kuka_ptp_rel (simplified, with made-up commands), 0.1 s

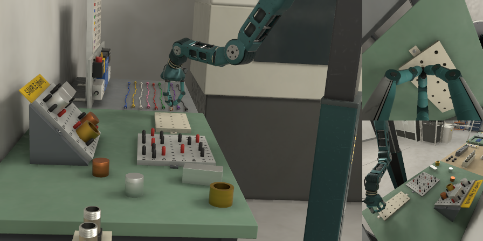R joints 18 25 69 -16 -57 -155, 555 -186 67, 0 -1 -100, -78 63 -1, 6, tips 0 -10 152, 11 6 151, -10 6 152. Torso joints 811. Base. Camera -238 1686 499, 36 -90 -24, -92 -38 6

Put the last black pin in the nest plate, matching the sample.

PTP_REL {A1 -1.57, A2 -2.87, A3 6.26, A4 0.22, A5 -3.42, A6 -0.36}
GRIP(0.0)
